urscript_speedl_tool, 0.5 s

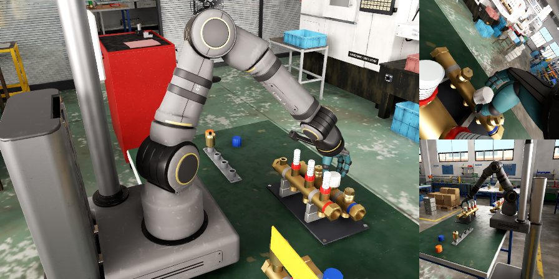R 311 518 768, 0 100 -1, 83 1 56, 45, tips 13 11 104, 20 68 105, 6 68 105. Base. Camera 620, -2 46 89, 100 4 0

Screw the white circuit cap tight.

speedl(in_tool([0.003, 0.000, 0.000, -0.01, 0.00, -2.14]), a=5)
rq_move(113)
set_thumb([0.000, 0.000, 0.000])
set_index([0.000, 0.000, 0.000])
set_middle([0.000, 0.000, 0.000])
set_base([0.000, 0.000, 0.000])
